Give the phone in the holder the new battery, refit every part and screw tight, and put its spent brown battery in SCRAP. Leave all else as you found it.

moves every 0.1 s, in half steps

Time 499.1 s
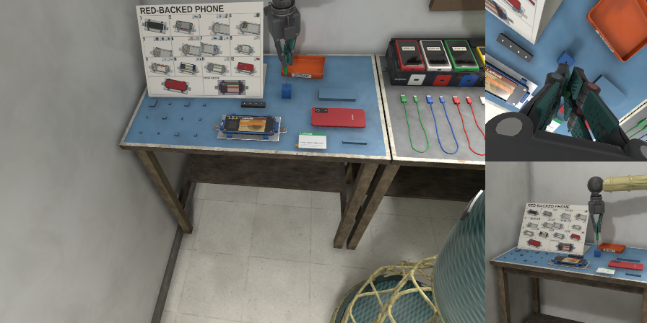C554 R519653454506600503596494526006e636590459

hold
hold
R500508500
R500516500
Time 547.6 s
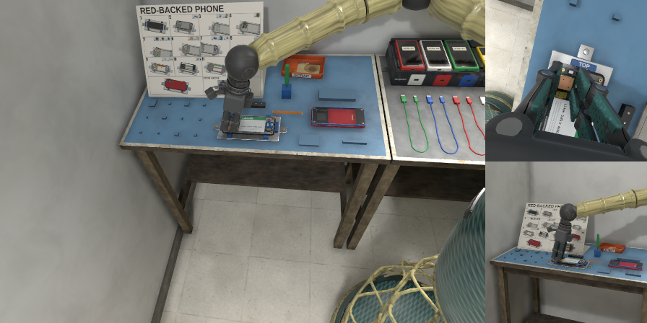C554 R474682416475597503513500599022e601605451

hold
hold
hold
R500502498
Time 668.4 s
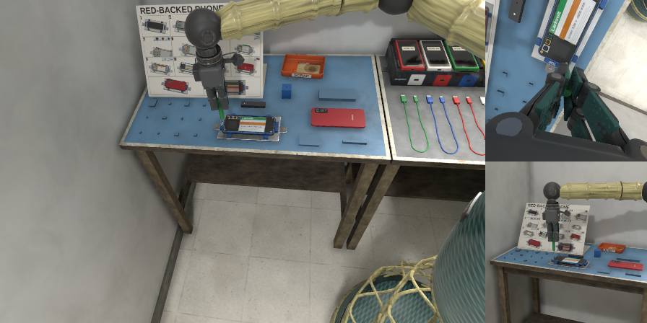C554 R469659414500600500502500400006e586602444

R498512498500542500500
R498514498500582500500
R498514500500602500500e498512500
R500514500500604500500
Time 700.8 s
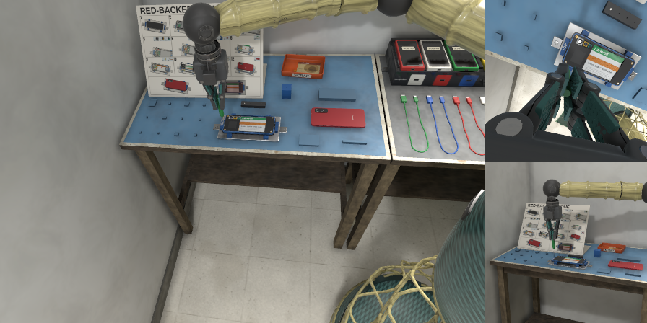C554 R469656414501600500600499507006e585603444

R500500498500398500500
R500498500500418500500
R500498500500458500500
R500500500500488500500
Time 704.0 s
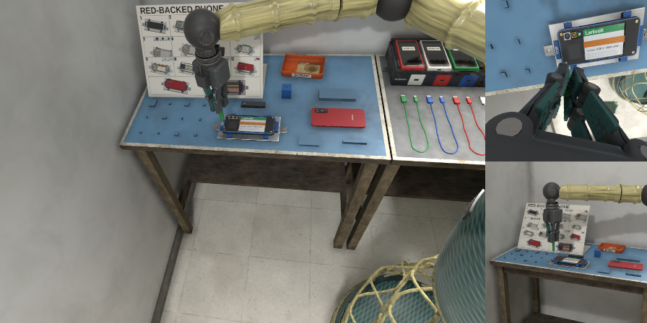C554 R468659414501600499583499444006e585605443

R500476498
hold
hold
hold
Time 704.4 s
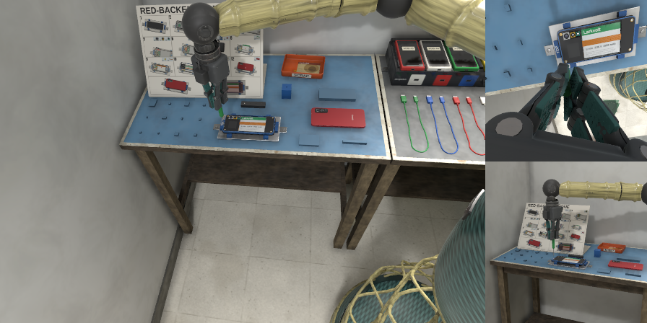C554 R468656414501600499582499443006e585604443

hold
R505500511500474500500
R512502525500448500500
R519502538500428500500
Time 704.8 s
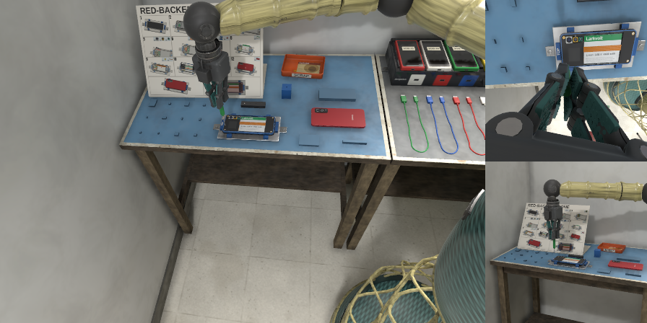C554 R469656417501600500591499459006e587603444

R520502542500414500500e527502515
R520502544500406500500e529508515
R522504546500404500500
R522502546498406500500
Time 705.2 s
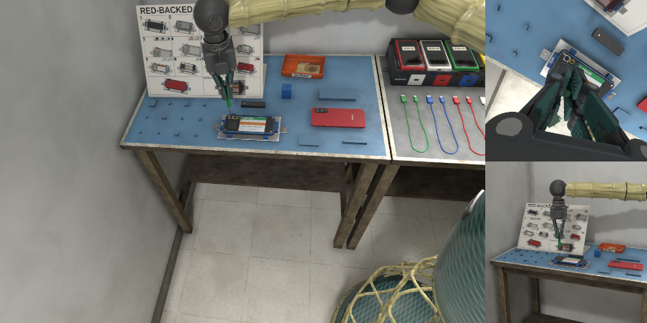C554 R473657425501600500599499516006e593604447

R522502544498408500500
R520502544500406500500e529500513
R520504544500404500500e529502513
R522502544500406500500
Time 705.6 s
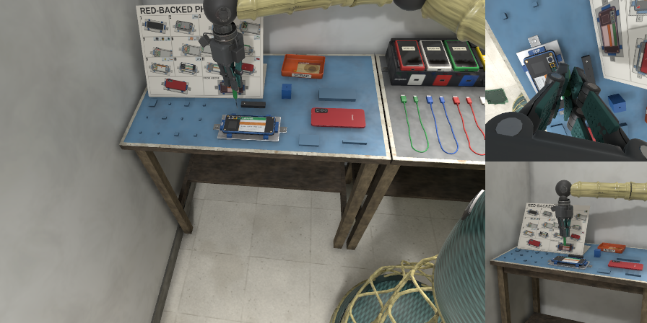C554 R479658436501600500559500581006e598603450

R522502546500406500500
R520500544500406500500
R517508534500426500500
R510512521500454500500
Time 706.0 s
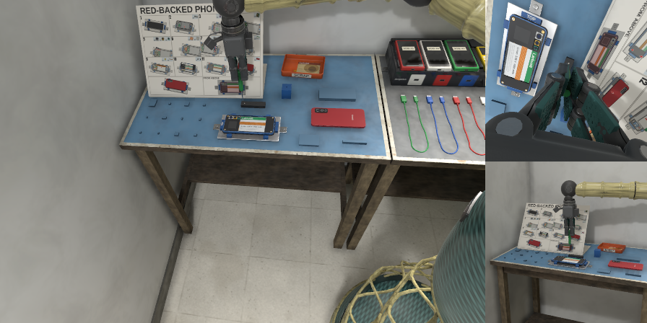C554 R483659445500600500498500600006e604603452

R505510511500478500500
R502504502500492500500
hold
hold
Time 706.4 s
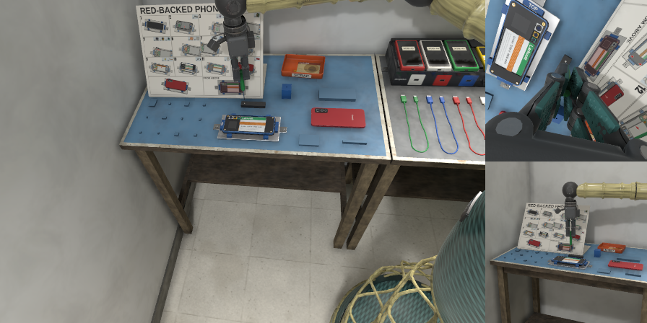C554 R484660446500600500488500599006e604603452

R498508498
R496516496
R498516496
R498510498
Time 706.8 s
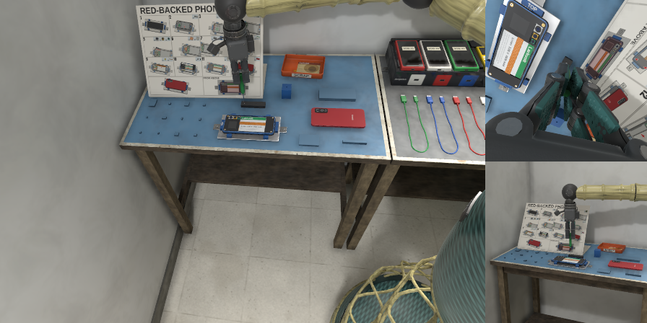C554 R484663446500600500488500599006e604604452

hold
R500500500
R500492500
R500484500500496500500
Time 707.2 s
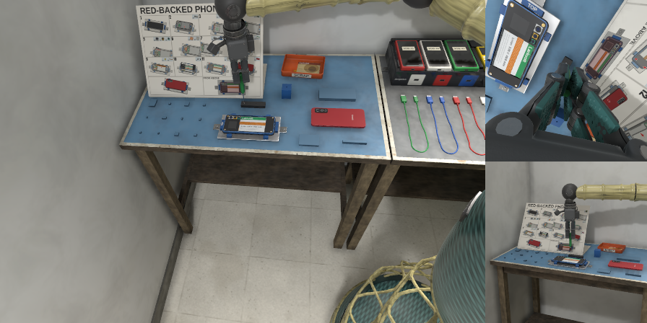C554 R484662446500600500488500599006e604604452

R500480500500482500500
R500482498500462500500
R500478498500436500500
R498474498500416500500e500494500
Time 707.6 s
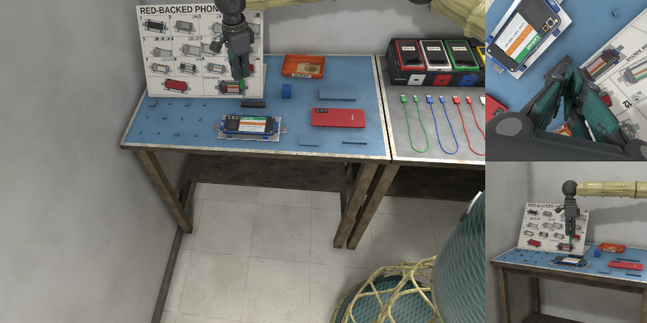C554 R484658446500600500461500592006e604601452

R495476491500404500500e490496495
R490486483500396498500e484496495
R484496478500394498500e479498490
R478494476498396500500e479496492
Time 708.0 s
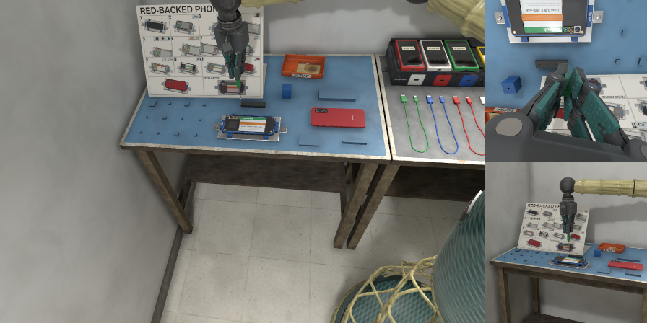C554 R481654443501600500409501541006e602600451

R479504470498396500500e477506490
R478496472500394500500e477498490
R481504470500394500500
R478496472500394502500
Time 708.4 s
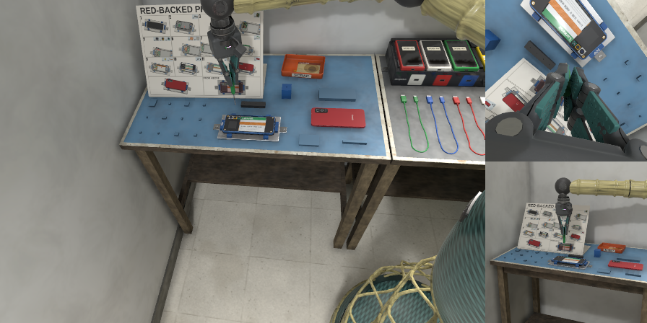C554 R476655437501600499410500456006e597601449

R480500472500394500500
R480500472500394500500e479504490
R480502474498400500500e477508488
R480504476498408500500e479504490
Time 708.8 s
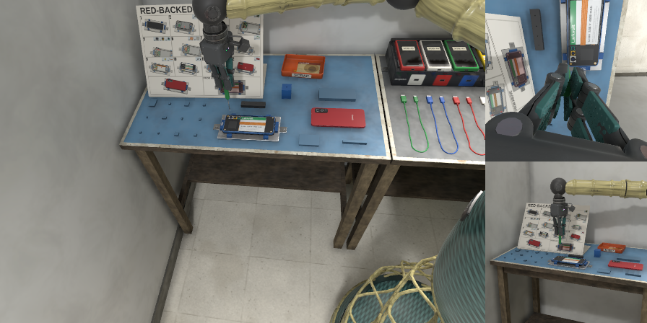C554 R472655431501600499465500406006e592601447

R488508481500432500500e487508493
R491504489500458500500
R499512494500480500500
R498500500
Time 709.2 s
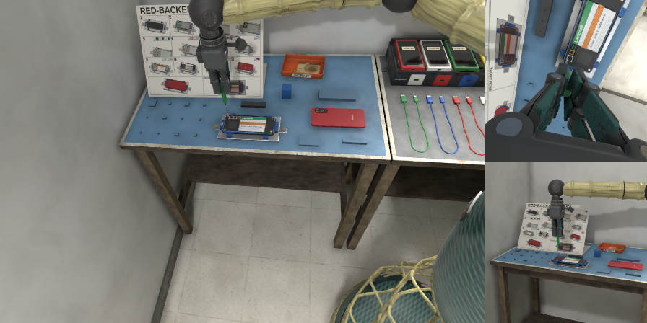C554 R470657429501600500492500400006e590602446

hold
hold
R500500498
hold
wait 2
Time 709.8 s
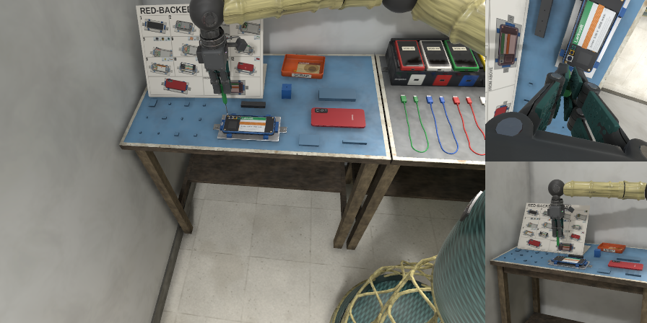C554 R470657429501600499492500400006e590602446

R500504500
R500508500
R500510500
R500508500
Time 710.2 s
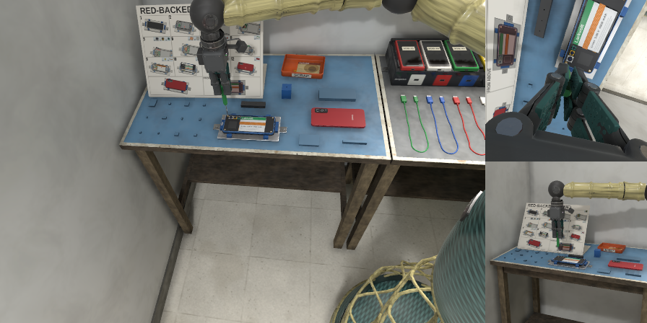C554 R470658429501600499492499400006e590603446

R500506500
R500506500
hold
hold
R502500500
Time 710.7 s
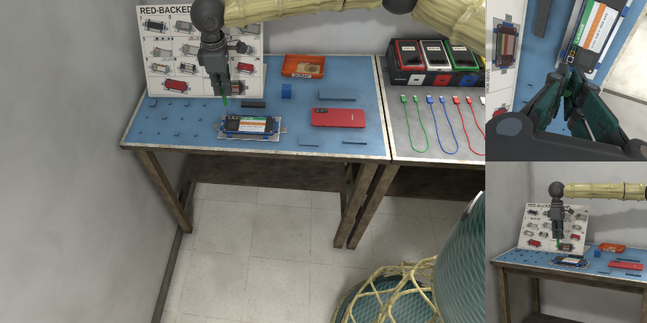C554 R470659429501600499492500400006e590603446

hold
R500504500
R500508498500506500500
R500512498500542500500
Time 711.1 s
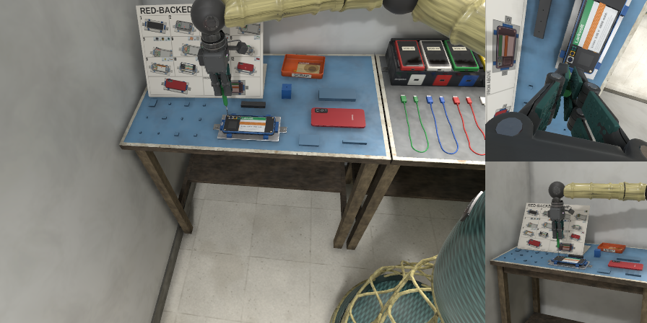C554 R471659429500600500490500401006e590603446

R500514498500580500500
R498514500500600500500e500508500
R498514500500606498500e498514502
R498514500500606500500
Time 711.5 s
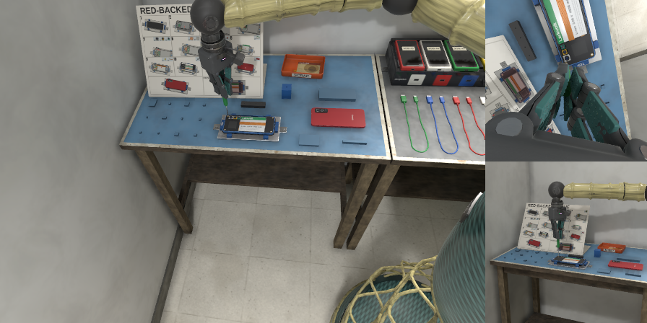C554 R471659429501600500424501435006e590604446

R500514500500606500500
R500514500500606500500
R500514500502606500500
R500514500502604500500
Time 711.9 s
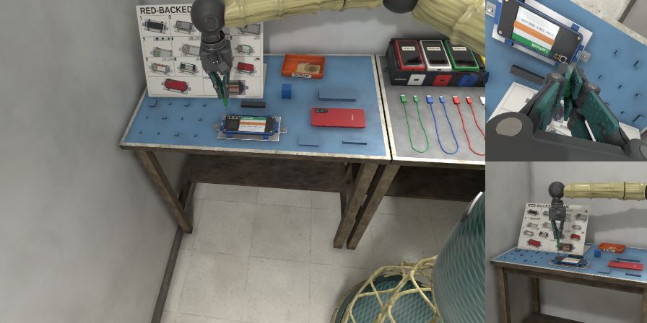C554 R471659429501600500400501506006e590603446

R500514502502604500500
R500514502500606500500
R498514502500606500500
R500514502502606498500
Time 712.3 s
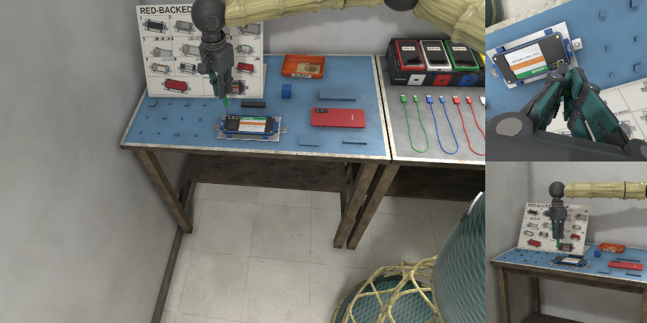C554 R471659429500600499433501574006e590601446

R500514500502606498500
R500514502502606498500
R500514502502606498500
R500514502502606498500
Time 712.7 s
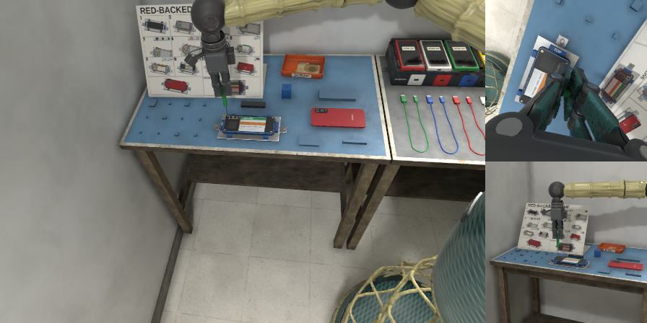C554 R470659429500600499504501600006e590600446

R502514500502606498500
R502514500502606498500
R502514502500606498500
R500514502500606498500
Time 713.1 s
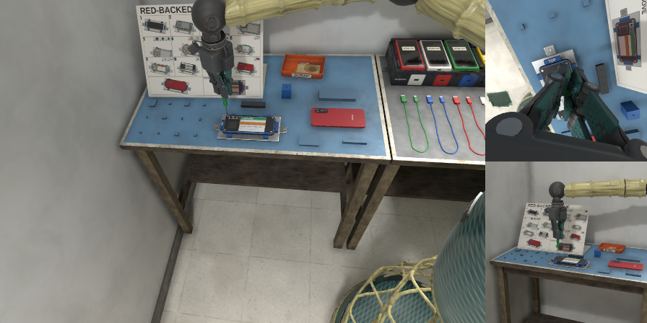C554 R471659429499600499566501575006e590598446

R500514500500606496500
R500514500502604496500
R502514500500606498500
R502514500500606498500
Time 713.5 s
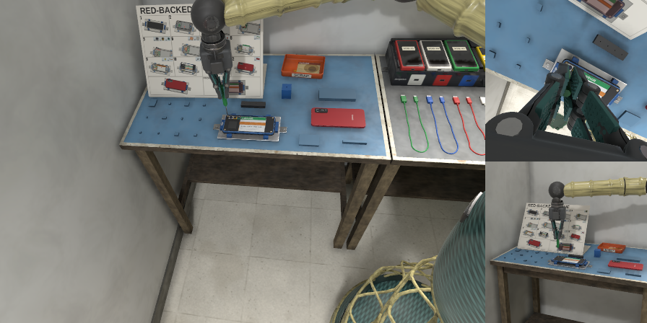C554 R471659429500600500600500498006e590596446

R502514500500606498500
R500514500500606498500
R500508500500586498500
R500498498500544498500
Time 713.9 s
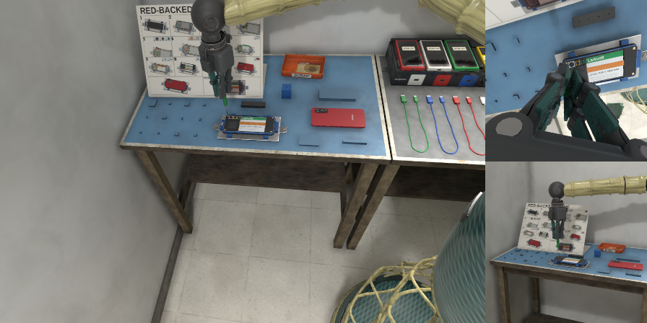C554 R471659429500600500577500437006e590593446

R500490500500494498500e500582504
R502490500500442498500e500584504
R504500504500410500500e504536502
R500496500500396500500
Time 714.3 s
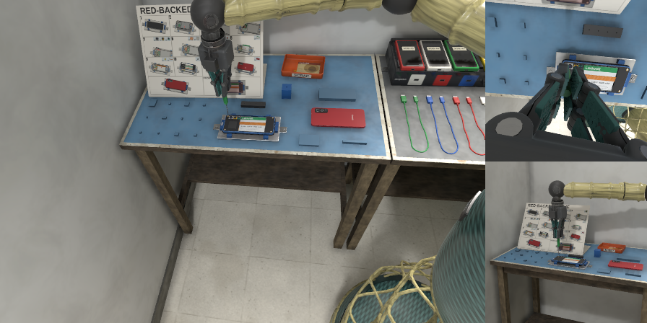C554 R471658430501600500597499477006e590603446

R498498496500396500500e498502500
R498500498498396500500
R500502502498396500500
R500498500500396500500
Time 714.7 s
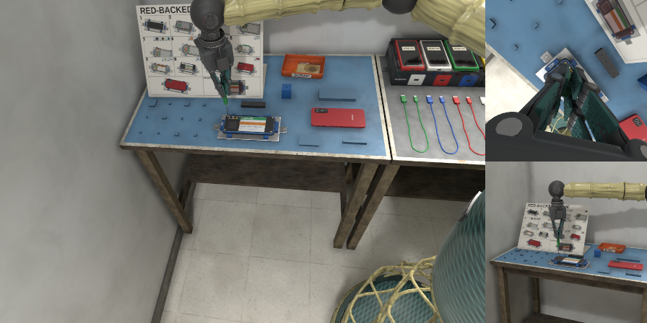C554 R471658429501600499590499544006e590603446

R500498498500396500500e498502500
R500500498500396500500
R500502500498396500500
R500500500498396500500e502502502
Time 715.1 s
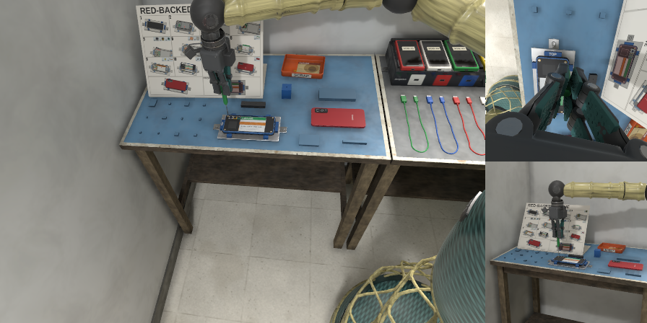C554 R471658429501600500534500594006e590603446

R500498498500396500500
R500500498500396500500
R500500500500396500500e498502500
R500500500498396500500
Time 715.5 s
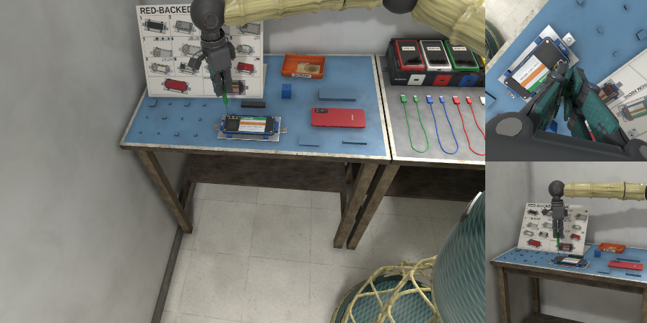C554 R471658429501600500459500591006e590603446

R500500500498396500500
R500498500500396500500e498500500
R500500498500396500500
R500500498500396500500
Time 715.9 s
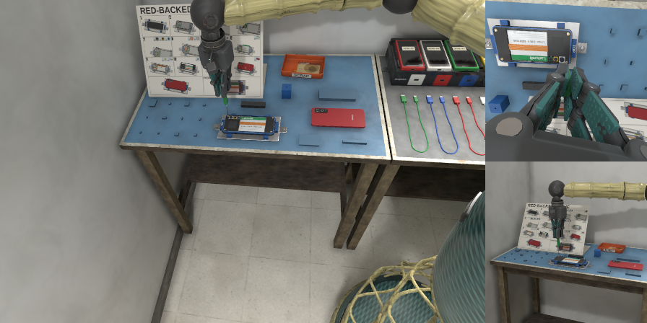C554 R471658429501600499404501527006e590603446

R500500500500396500500e498500500
R500498500500396500500
R500500498498396500500
R500498498498396500500e498504500
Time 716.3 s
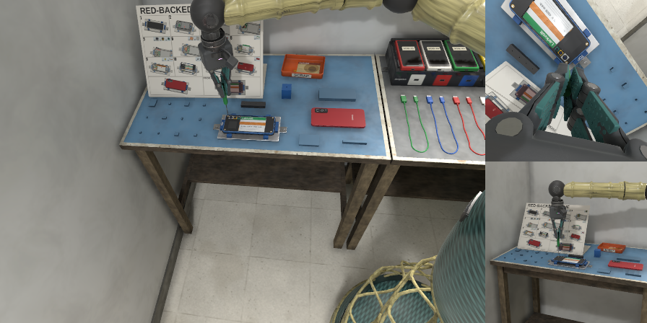C554 R471658429501600499408500461006e590603446

R500494500500394500500
R500492500500396500500
R500490498500396500500
R500492498500398500500e500502500
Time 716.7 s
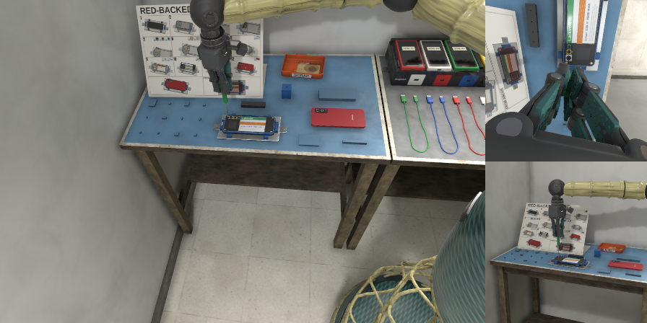C554 R471656429501600500471500404006e590602446

R498494500500430500500
R500498500500472500500
hold
hold
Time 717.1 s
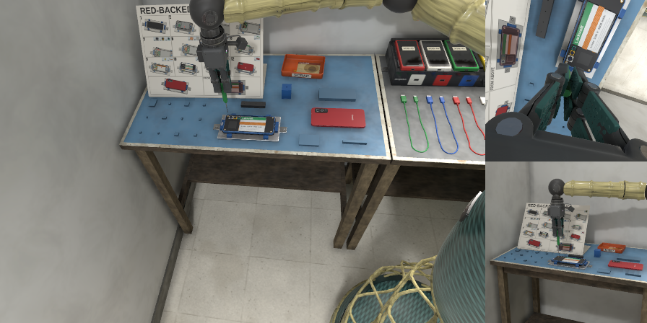C554 R471656429501600500492500400006e590602446

R498510498
R496520498
R498526498
R500522498500506500500
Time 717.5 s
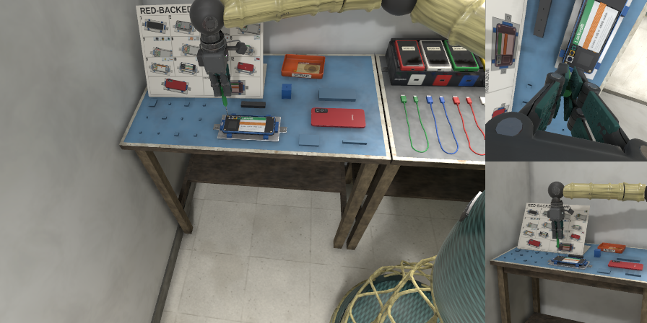C554 R470659429501600500491500400006e590604446

R500514500500542500500
R500514500500582500500
R500514500500602500500e498510500
R500514500500606500500e498514500
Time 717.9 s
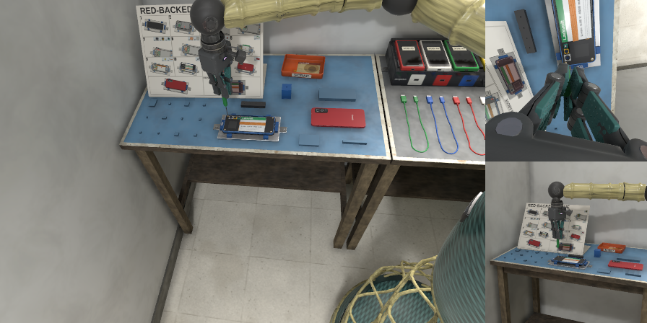C554 R470659429501600500446500416006e590604446

R500514500500606500500
R500514500498606500500
R500514500500606500500
R500514500500606500500e500512500
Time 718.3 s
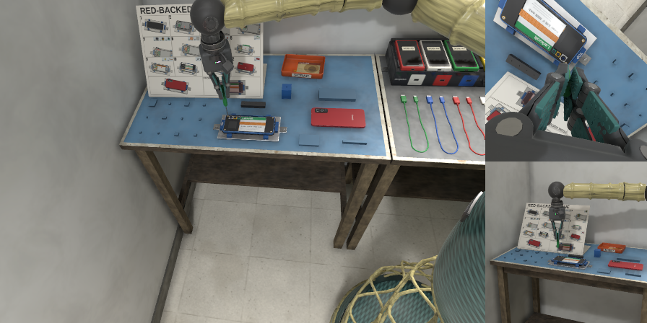C554 R470659429500600500402500478006e590603446

R500514500500604500500
R500514500498606500500
R500514500498606500500
R500514500500606500500e500512500
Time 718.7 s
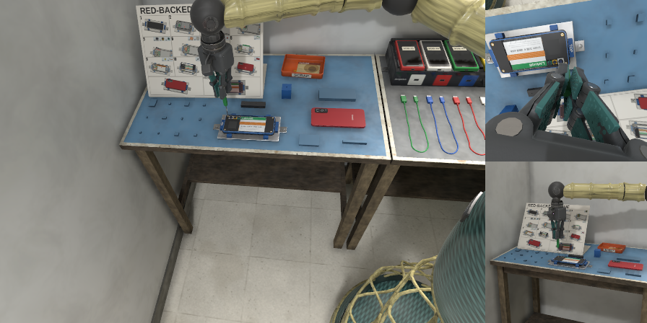C554 R470659429501600500420500560006e590604446

R500514500500606500500
R500514500500606500500
R500514500500606500500
R500514500500606500500e500514500
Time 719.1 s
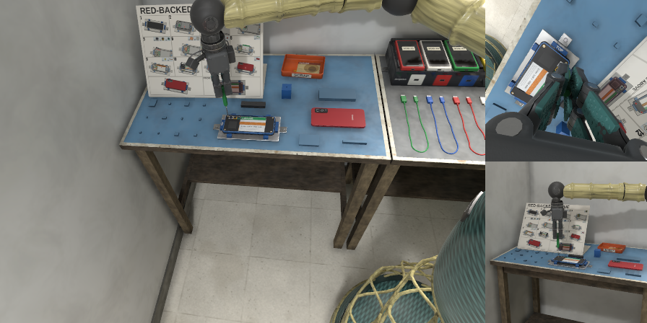C554 R470659429501600500476500597006e589604446

R500514500500606500500
R500514500500604500500
R500514500500606500500
R500514500500606500500e500512500
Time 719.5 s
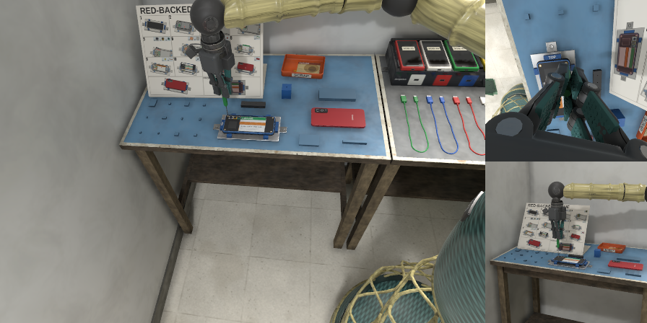C554 R471659429501600500559500581006e589605446

R500514500500606500500
R500514500500606500500
R500514500500606500500
R500514500500606500500e498512500
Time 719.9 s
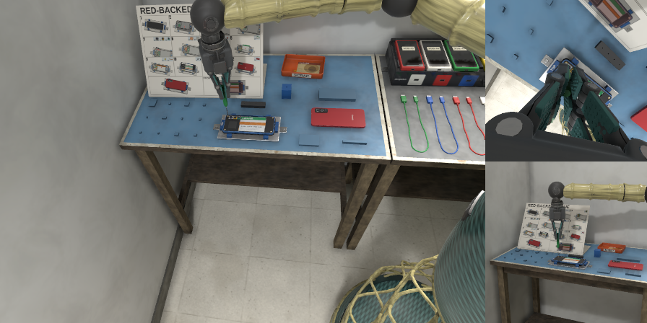C554 R471659429501600500599499517006e590605446

R498514500500606500500
R500514500500606500500
R500514500500606500500
R500508500500586500500e500510500
